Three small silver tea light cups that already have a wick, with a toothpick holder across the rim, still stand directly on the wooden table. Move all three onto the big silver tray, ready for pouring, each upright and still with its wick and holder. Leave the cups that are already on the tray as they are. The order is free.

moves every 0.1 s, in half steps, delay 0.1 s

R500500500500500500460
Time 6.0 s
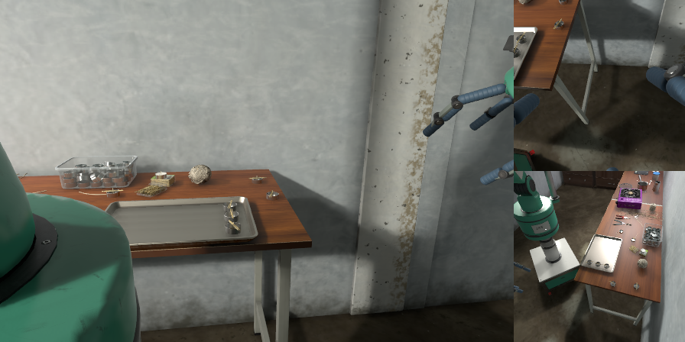C516 R594532408471570565563462568128e533387328

R494500508496498496460
R483502521489496488460
R470504537477496477500
R462508548463496464460
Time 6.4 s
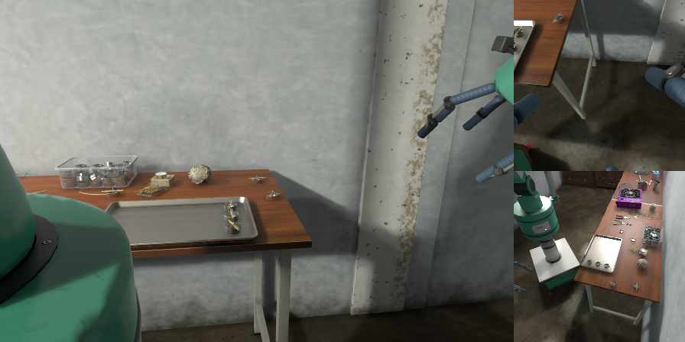C516 R592533410474575561559462571119e531386330

R460508552458498458460
R464506547462500458474
R468508539468502461500
R470506537474502463500
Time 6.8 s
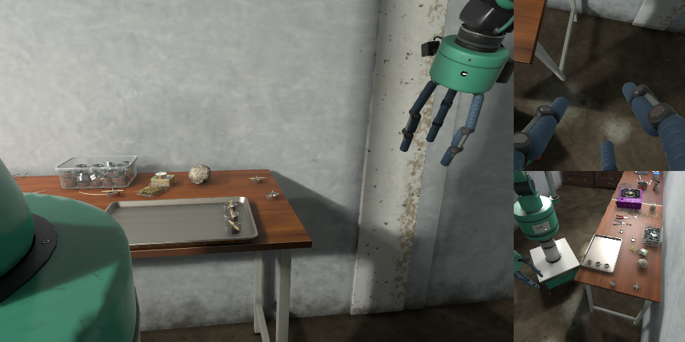C516 R584535420497592538549468581062e514377340

R470504539485500469500
R473504535497500474500
R475508531501500478500
R473508531503500478500
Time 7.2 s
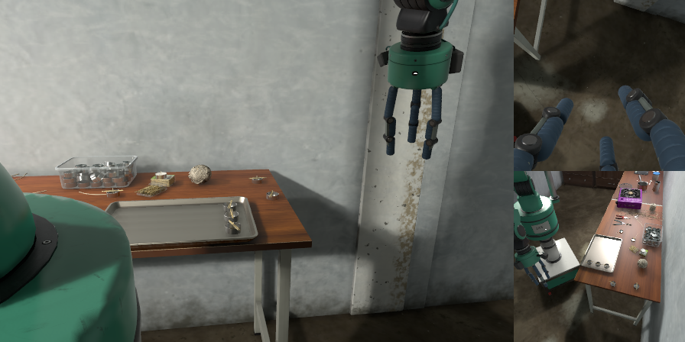C516 R578536427518594530543465584061e503373346

R475506531503500478500
R460510544513496475500
R439516574529488469500
R422524589539484466500
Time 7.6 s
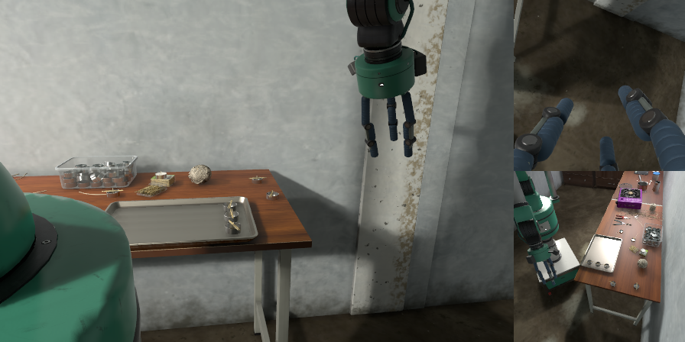C516 R571538436532587537534453582061e497372351

R416526597539482470500
R416530601531486479500
R420532603520494493500
R424532603510500502500
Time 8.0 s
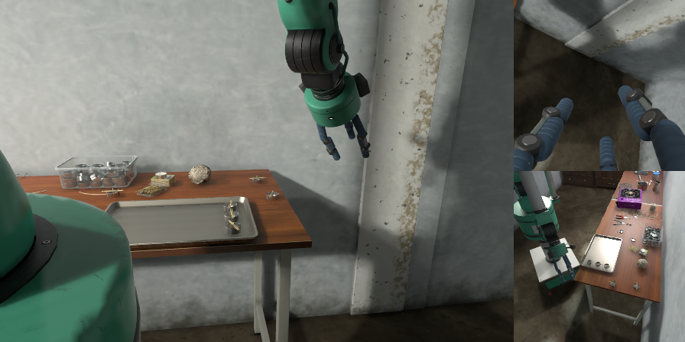C516 R555544456542569559515431571061e491378361

R426534603506504506500
R428536603506508506500
R426536603506512506500
R426536601506514506500
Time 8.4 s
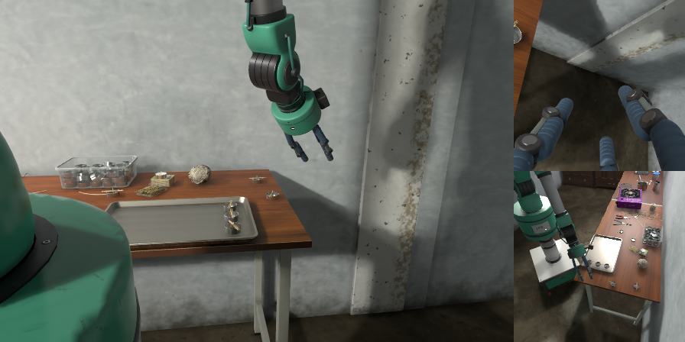C516 R539551478542568560521429567061e484387376

R426538599506514508500
R428540599506516508500
R428538601506516508500
R426540601506516506500
